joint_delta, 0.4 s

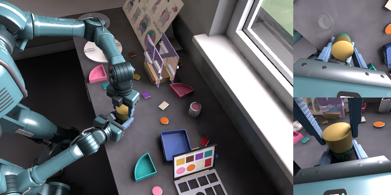R joints 6 2 -27 106 -140 51 -37, 459 68 770, 51 78 -36, 84 -54 1, 57. L joints 72 24 -74 95 -106 100 127, 458 68 817, 0 0 -100, 86 -51 0, 57. Torso joints 289. Base. Camera 510 -493 1631, 4 61 -79, 100 1 5

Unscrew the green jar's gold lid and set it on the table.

R499501501501503501501491 L483492530501478525845490 B500500500
